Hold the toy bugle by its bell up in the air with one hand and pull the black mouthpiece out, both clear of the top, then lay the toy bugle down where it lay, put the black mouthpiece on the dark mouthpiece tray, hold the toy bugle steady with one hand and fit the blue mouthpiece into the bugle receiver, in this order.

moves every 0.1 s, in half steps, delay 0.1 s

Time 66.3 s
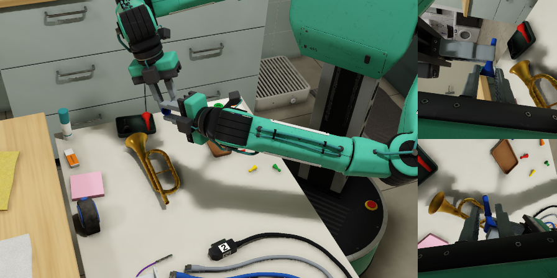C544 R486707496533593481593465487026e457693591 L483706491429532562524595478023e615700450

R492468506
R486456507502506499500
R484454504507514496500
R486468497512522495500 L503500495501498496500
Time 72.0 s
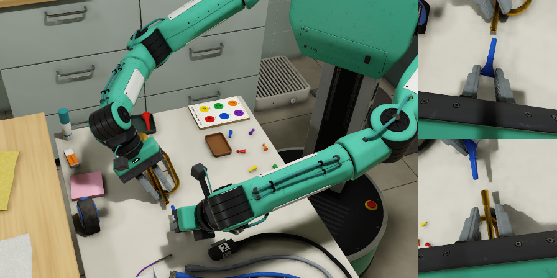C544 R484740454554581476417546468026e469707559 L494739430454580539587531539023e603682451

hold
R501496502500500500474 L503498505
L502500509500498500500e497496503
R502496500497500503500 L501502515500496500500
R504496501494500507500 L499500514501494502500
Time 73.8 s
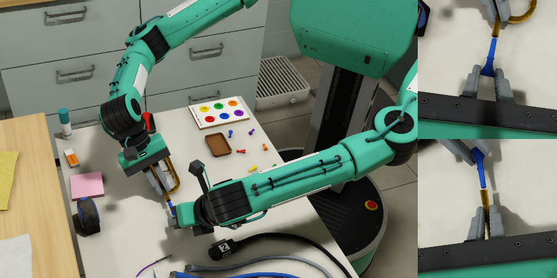C544 R485738454545584469413534465009e467707563 L493740434452579538585531543023e605682449

L500496508
L500498510
L500496510
L500496508
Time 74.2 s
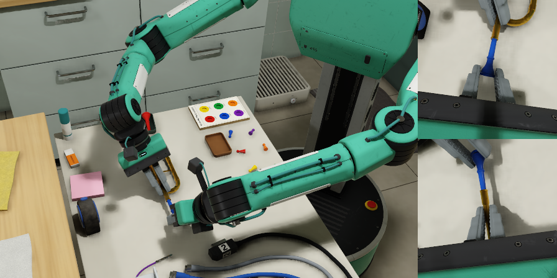C544 R485738454545584469413534465009e467707563 L492740436452579538585531543023e605682449

L500496506
hold
L503498503
hold
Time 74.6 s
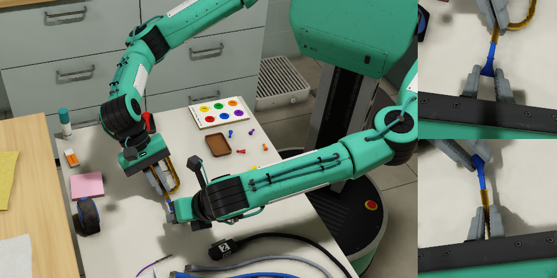C544 R485738454545584469413534465009e467707563 L492740437452579538585531543023e605682449

hold
L500496506
L499496514500500502500
L496496517
L496496517500502502500
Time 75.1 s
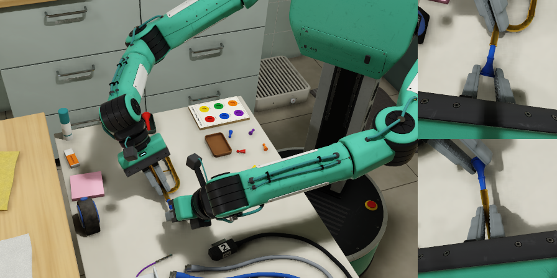C544 R484739454545584469413534465009e467707563 L491740438451579537584532544023e606682449

L495496521500502502500
L494496525499502504500
L494496525497502512500
L492496525496502517500
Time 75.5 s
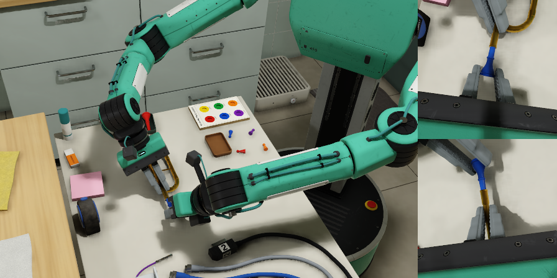C544 R484739455545584470413534464009e467707564 L490740439448578534583536543023e608682447

L492496523494502525500
L495496519491502527500
L498496516500502508500
L498496516509504488500
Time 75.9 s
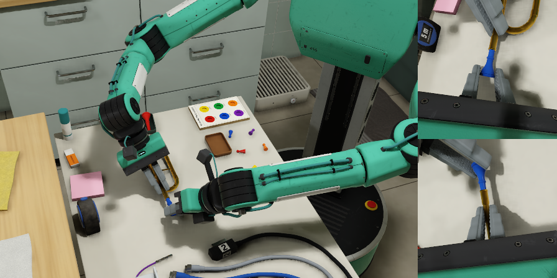C544 R484739455545584470413534464009e467707564 L490740440438572530577549541023e615686444

L496496517514504477500
L496496517514504475500
L498496518510504484500
L498496516
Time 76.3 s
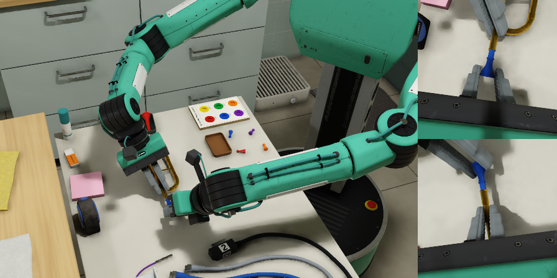C544 R484739455545584470413534465009e467707564 L490740440451579537584532543023e605682449

L502496507502502499500e487496511
L506496500e490494508
L507498496
L508498494
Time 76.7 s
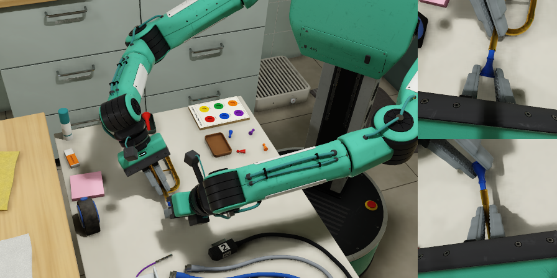C544 R485739454545584470413534465009e467707563 L491740440452579538585531543023e605681449

hold
hold
hold
L505496497500500500514
hold
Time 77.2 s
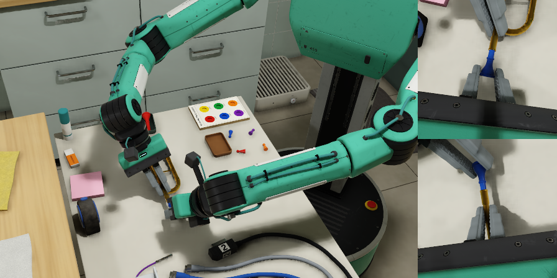C544 R485739454545584469413534465009e467707563 L491740439452579538585531543028e604682449

hold
hold
L509490498
L516478492
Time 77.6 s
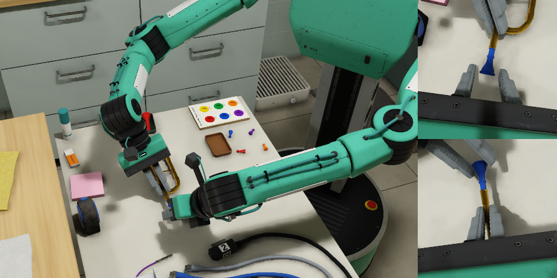C544 R485739454545584469413534465009e467707563 L491739438452579538585531543037e605681449

R504498501500500500500 L525462483
R504498501503500497500 L532446479
R502500500503500495500 L534434480
R500500498506500493500 L529428484
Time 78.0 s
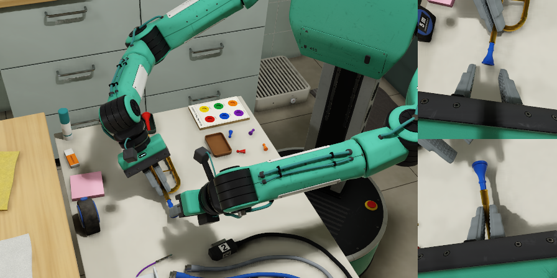C544 R485739454547583471414536465009e467707562 L497729434452579538585531543037e612676444

R500500500506500491500 L521430489e511464488
R500500500506500491500 L515444491e505470495
R500500500506500491500 L509462496e502480499
R500498498506500493500e504498484 L506484500e498494501
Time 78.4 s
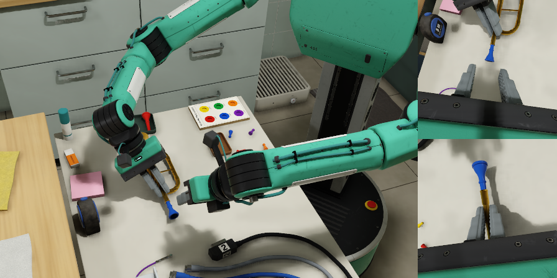C544 R484740454553581475416544467009e468707559 L500717432452579538585531543037e615669441

R500498500503500497500
R502498500
L503498503
hold
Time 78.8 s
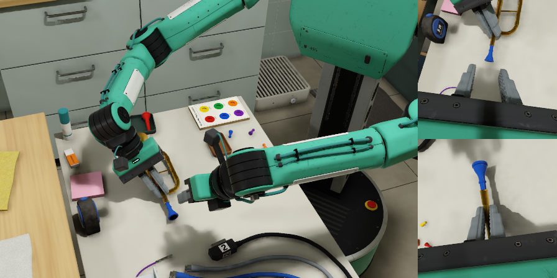C544 R484740454554581476417546468009e468706559 L500716431452579538585531543037e615669441

hold
R501498502500500500517
hold
hold
hold
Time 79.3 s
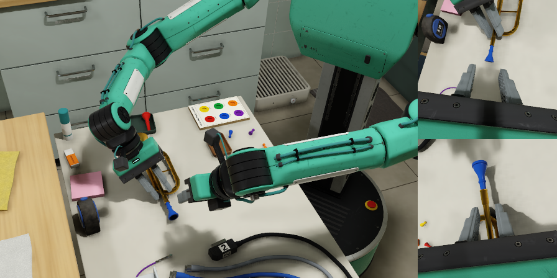C544 R484740454554580476417546468026e468706559 L500716431452579538585531543037e615669441

R497488503
R488472507
R474454512
R465436516
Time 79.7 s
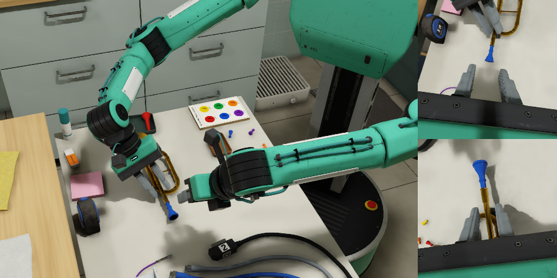C544 R482736455554581476417546468026e467704560 L500716431452579538585531543037e615669441

R469418515
R483406510
R495410505
R500424500
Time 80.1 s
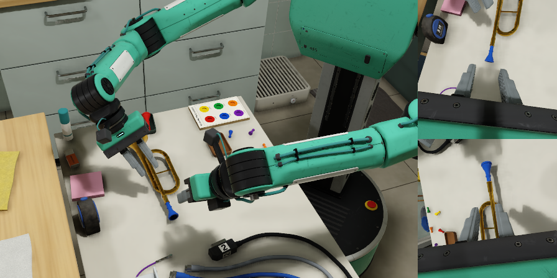C544 R476718457554581476417546468026e464696559 L500716431452579538585531543037e615669441

R502450500
R504478501
hold
hold
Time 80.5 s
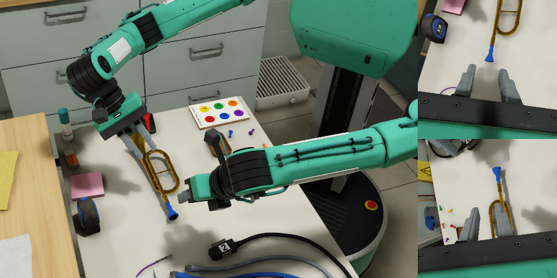C544 R476710457554581476417546468026e463694558 L500716431452579538585531543037e615669441

hold
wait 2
R504500501
hold
hold
